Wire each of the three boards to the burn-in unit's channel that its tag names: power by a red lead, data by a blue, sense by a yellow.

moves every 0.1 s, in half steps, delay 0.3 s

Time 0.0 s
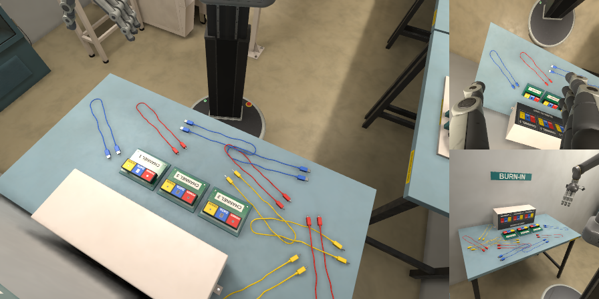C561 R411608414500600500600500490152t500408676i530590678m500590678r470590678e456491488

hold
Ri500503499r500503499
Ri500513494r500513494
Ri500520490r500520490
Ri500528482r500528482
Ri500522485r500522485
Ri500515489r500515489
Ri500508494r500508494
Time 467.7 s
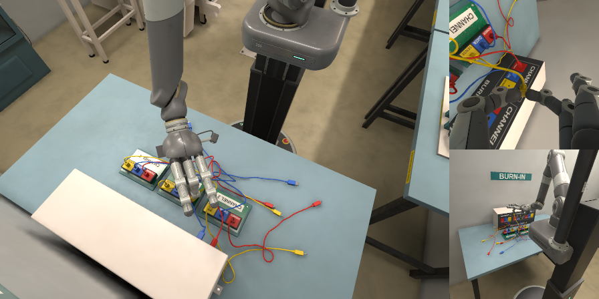C561 R480655300534543416531411467006t500483658i530598675m500512660r470595676e476532381

R494542483
R497530488
R497516495500502500500t500511494i500499500m500483490r500499500
Rt500507496m500488493r500498501
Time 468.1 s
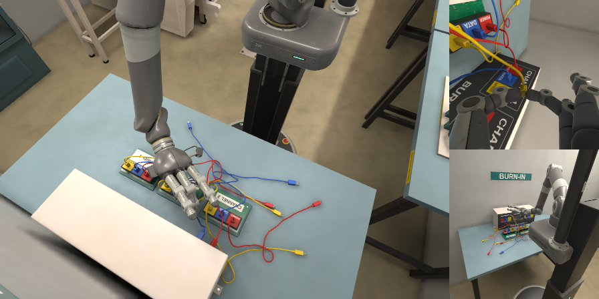C561 R478664295546532417535408484006t500483658i530598675m500512660r470595676e468549379

Rt500505497i500498500m500491495
Ri500497501r500500501
Rt500506497r500501500
hold
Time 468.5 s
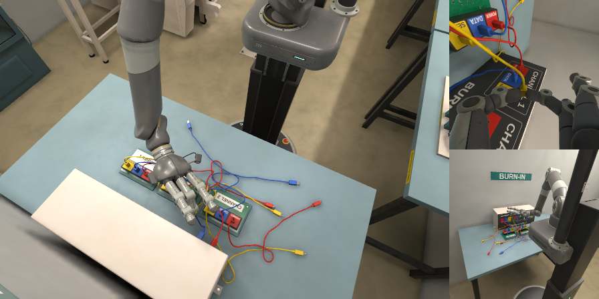C561 R478666294545532417535408484006t500483658i530597676m500512660r470594677e467551378

hold
hold
hold
R499512498499498498500t500507496i500501500m500490494r500501499
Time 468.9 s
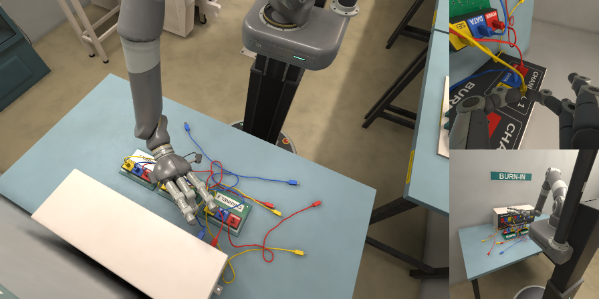C561 R478666294545532417535408484007t500482658i530594676m500512660r470594677e467551378

R498524497501496497500t500510495m500486492
R497534495501494497500m500485491
R496536493502492499500
R495532491502492499500i500499500
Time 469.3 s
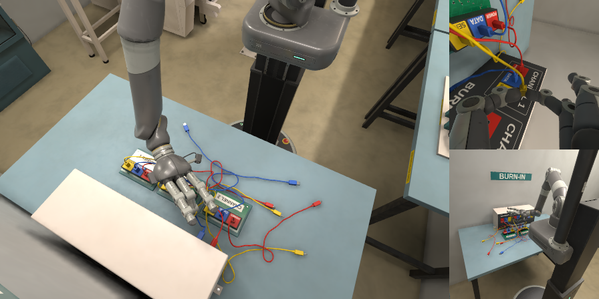C561 R478668294546531417535407484007t500482658i530595676m500512660r470594676e467554378

R493526488502496499500
R493516488
R494506487
R494500487
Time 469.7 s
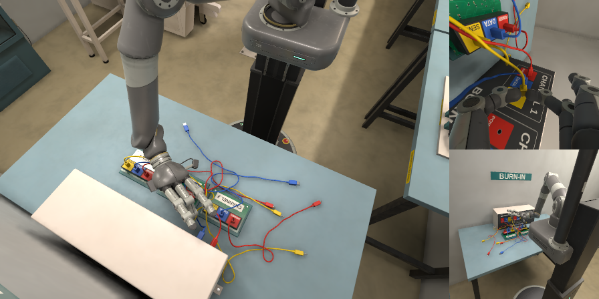C561 R477675292551531420534407485006t500483658i530595676m500512660r470595676e466563375

R495500489
R493500488
R493500488
Rt500511494m500483490r500499500
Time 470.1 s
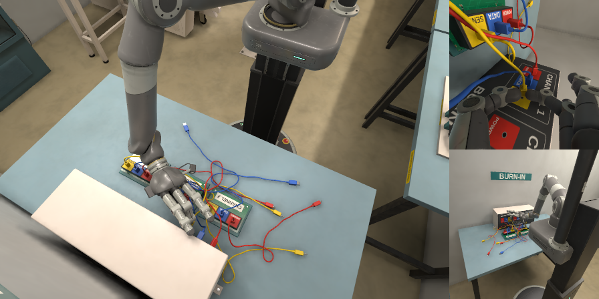C561 R475677290551532420534407485006t500483658i530594676m500512660r470595676e466564374

Rt500513493m500480488
Rt500515492m500478486
Rt500516490m500475483
R500500496t500519488m500471479
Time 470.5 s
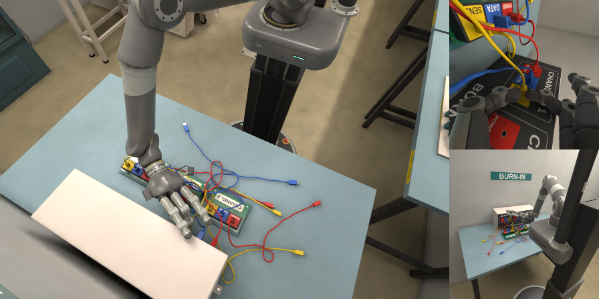C561 R474677288551532420534407485006t500483658i530594676m500512660r470594676e466565374

R497500490m500470478
R496500486t500520487
R495500484
R494500483
